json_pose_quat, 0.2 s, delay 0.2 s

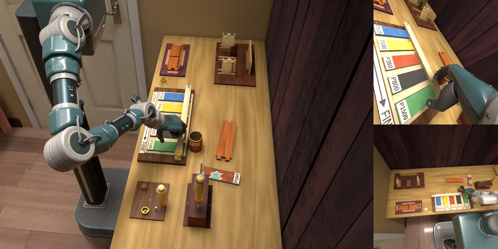R 354 -139 79, 0 1 -100, 81 58 1, 58, tips 15 11 125, 24 83 125, 6 84 125, -10 40 66, -22 39 59. Base. Camera 483 -1003 1094, -5 67 -74, 100 8 0
{"arm": {"position": [0.354, -0.139, 0.079], "rotation": [0.001, -0.458, -0.889, -0.007], "gripper": 0.058, "thumb": [0.015, 0.011, 0.125], "index": [0.024, 0.083, 0.125], "middle": [0.006, 0.084, 0.125], "ring": [-0.010, 0.040, 0.066], "little": [-0.022, 0.039, 0.059]}, "base": [0.000, 0.000, 0.000]}

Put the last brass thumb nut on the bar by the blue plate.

{"arm": {"position": [0.332, -0.033, 0.077], "rotation": [-0.001, -0.511, -0.860, -0.005], "little": [-0.021, 0.040, 0.059]}}
